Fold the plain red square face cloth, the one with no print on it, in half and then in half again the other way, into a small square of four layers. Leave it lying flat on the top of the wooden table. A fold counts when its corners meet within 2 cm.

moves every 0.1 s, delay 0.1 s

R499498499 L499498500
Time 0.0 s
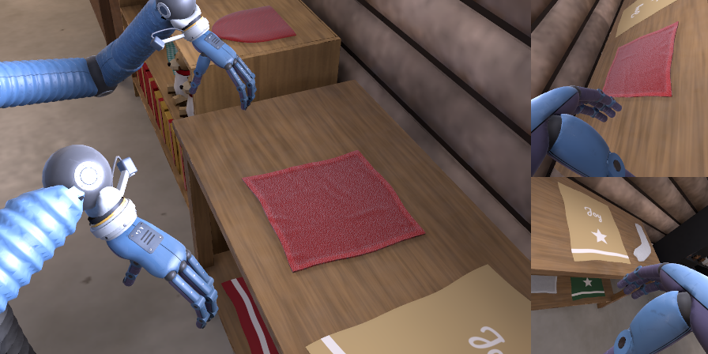C541 R463676389500600500592500461116t515473639i523611642m506611642r489611637e365652303 L472688541500600500408500539116t515527639i523389642m506389642r489389637e380715610

L499498499
L499498498
L500498496500501500500
L501499494500502500500
L502500492499503500500
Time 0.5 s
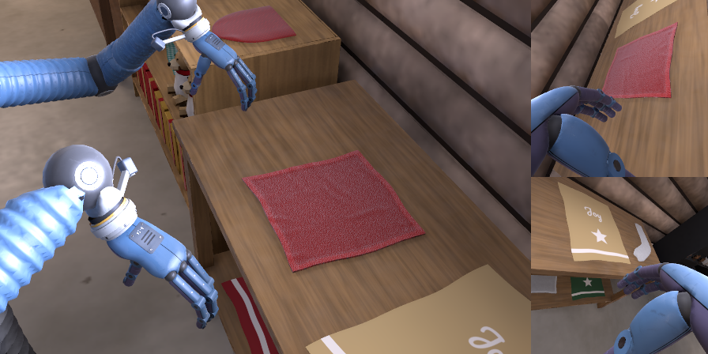C541 R463676389500600500592500461116t515473639i523611642m506611642r489611637e365652303 L473688540500600500409500541116t515527639i523389642m506389642r489389637e381714610

L503501489499504500500e506503495
L504501487499504500500e508502494
L505501484499505500500e509501494
R498498500 L506501482499505500500e509500494
L506502480499506500500
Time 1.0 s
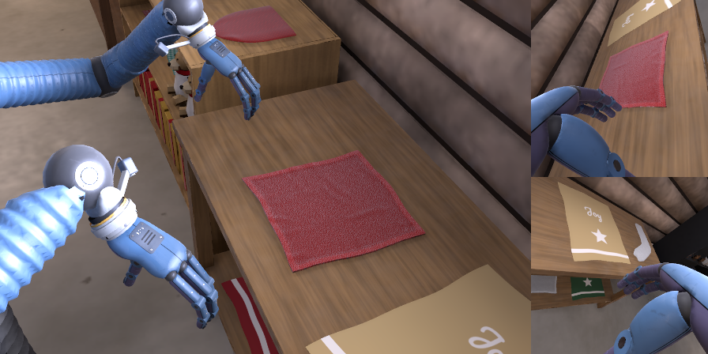C541 R463676389500600500592500461116t515473639i523611642m506611642r489611637e365652303 L476690533499600498412500548116t515527639i523389642m506389642r489389637e385714607

L507503478498507500500
L507503477498507500500
L508503475498507500500
L508503473498508500500e515497491
L507503471498509500500e515496491
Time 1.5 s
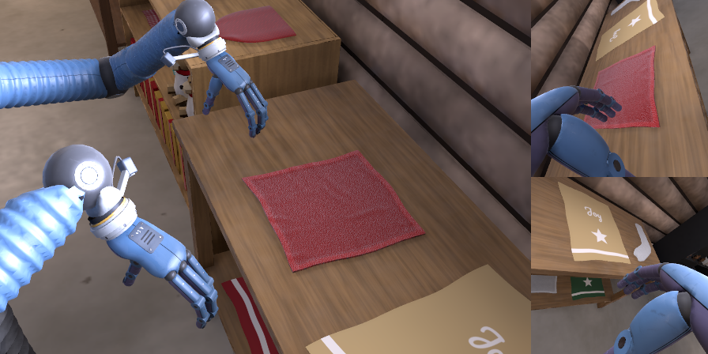C541 R463676389500600500592500461116t515473639i523611642m506611642r489611637e365652303 L480693520498600496420501559116t515527639i523389642m506389642r489388637e392712604

L507503470498509500500e516496490
L507503469498509500500e516496489
L507504468498509500500e517495489
L507504468498509500500e517493489
L507504468498509500500e517493489
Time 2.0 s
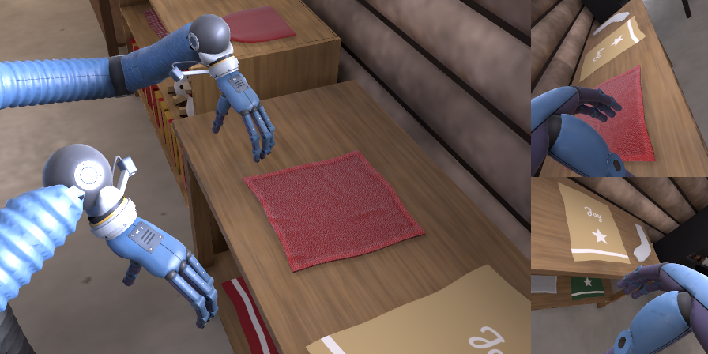C541 R463676389500600500592500461116t515473639i523611642m506611642r489611637e365652303 L485696504496600494431501572116t515527639i523389642m506389642r489388637e401708599

L507503467498509500500e517491489
L506504467498509500500e517490489
L505504468498509500500e517489489
L505504469498508500500e516489490
L506504470499508500500e516488490
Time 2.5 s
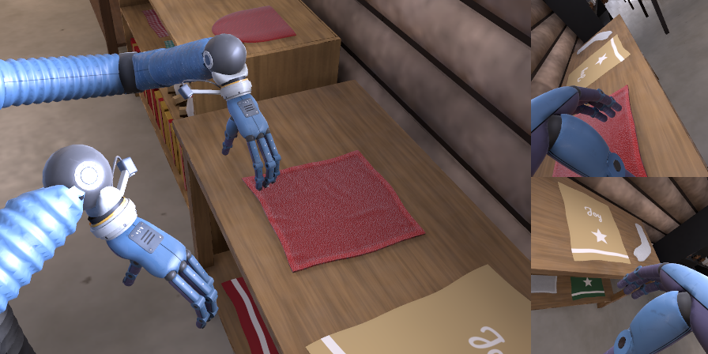C541 R463676389500600500592500461116t515473639i523611642m506611642r489611637e365652303 L488699487494600492443503582116t515527639i523389642m506389642r489388637e410702594

L506504471499508500500e516486490
L505504472499507499500e515485490
L505505474499506499500e513485491
L505505477499506500500e513484491
L505505479499506500500e513484491
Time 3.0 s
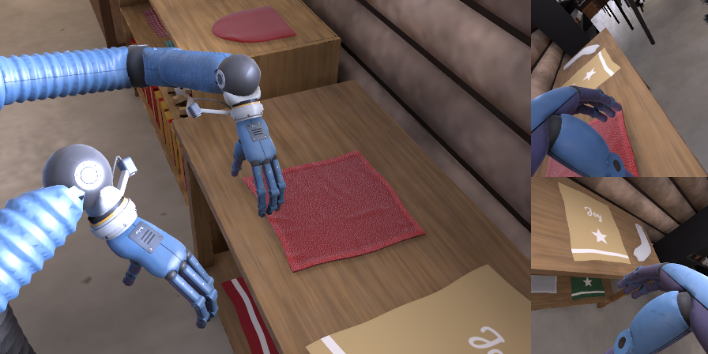C541 R463675389500600500592500461116t515473639i523611642m506611642r489611637e365652303 L492702473493599492455504589116t515527639i523389642m506389642r489388637e417693589

L506505481499505499500e512484492
L507505482500505499500e511482493
L507505485500504499500e511481492
L507504487500504499500e509481494
L508504490500503499500e508483494
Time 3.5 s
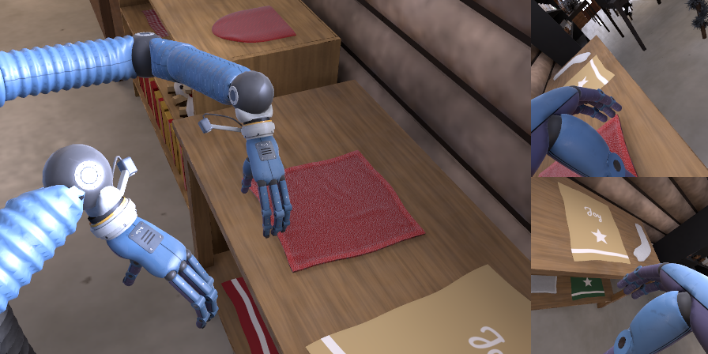C541 R463676389500600500592500461116t515473639i523611642m506611642r489611637e365652303 L496706464493600493463504593116t515527639i523389642m506389642r489388637e423682586

L509504492500502499500e508483494
L508505494500502499500e507482495
L509504496501502498500e506484495
L509503498e505484496
L509503499501501498500e506484494
